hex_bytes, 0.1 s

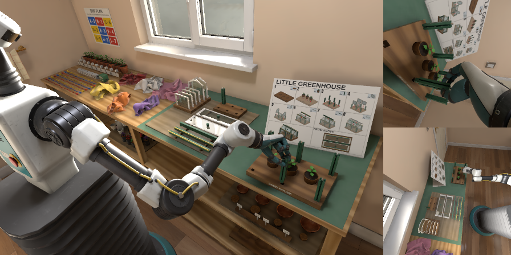R 257 648 644, 55 70 -45, 63 0 77, 13, tips 15 31 124, 24 60 125, 6 59 126, -10 43 56, -22 41 51. Base. Camera 1555, -7 58 81, 99 13 0

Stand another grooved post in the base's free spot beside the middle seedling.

8018068097F97F0805FEB800800800800800800800800800800800800800800800800800800
